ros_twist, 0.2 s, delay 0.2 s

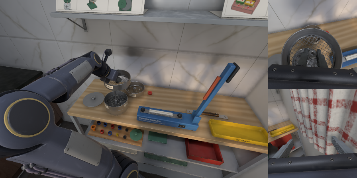R 233 -432 1105, 96 9 -28, 9 -100 -1, 110. L 287 552 1084, 63 23 -74, 34 -94 0, 23. Base. Head 52 40. Camera 22 67 1468, 47 60 -64, 79 -62 0

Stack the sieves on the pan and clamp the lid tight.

right_twist: {linear: {x: 0.000, y: 0.000, z: 0.000}, angular: {x: 0.00, y: 0.00, z: 0.00}}
right_gripper: {position: 0.110}
left_twist: {linear: {x: -0.011, y: 0.003, z: -0.006}, angular: {x: -0.01, y: 0.02, z: 0.00}}
left_gripper: {position: 0.000}
cmd_vel: {linear: {x: 0.000, y: 0.000}, angular: {z: 0.00}}
head: {pan: 0.00, tilt: 0.00}
